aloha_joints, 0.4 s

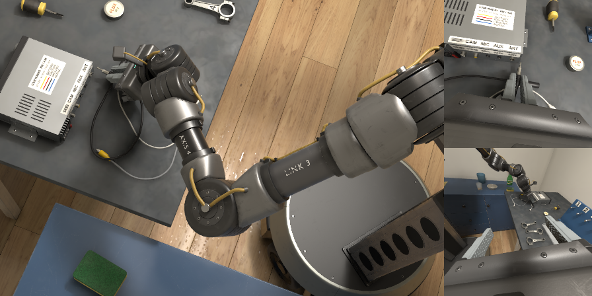R joints 88 27 -100 80 -24 50 -141, 554 -3 1143, -30 88 -37, 82 44 36, 110. L joints 5 54 -11 100 -41 -58 -80, 513 558 897, 54 35 -77, 54 -84 -1, 11. Torso joints 843. Camera -44 827 2243, 21 -27 -94, -52 -84 12
[0.086, 0.945, -0.188, 1.752, -0.722, -1.006, -1.401, 0.10, 1.533, 0.466, -1.745, 1.405, -0.417, 0.867, -2.462, 1.00, 0.843]

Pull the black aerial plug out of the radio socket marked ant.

[0.176, 0.961, -0.245, 1.619, -0.683, -0.756, -1.659, 0.00, 1.533, 0.467, -1.745, 1.406, -0.417, 0.866, -2.462, 1.00, 0.843]
